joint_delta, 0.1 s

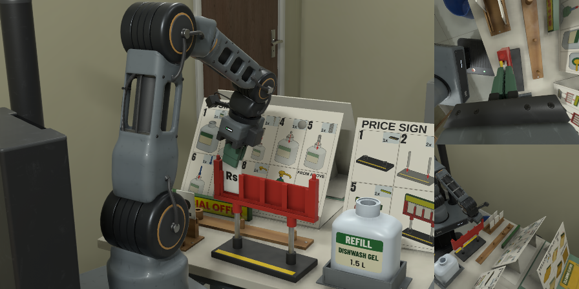R joints -19 5 115 21 61 83, 395 177 227, -9 30 -95, 96 27 0, 2. Torso joints 489. Camera -455 -869 663, 59 76 -29, 79 -62 -2

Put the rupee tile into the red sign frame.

R500505506502491496498
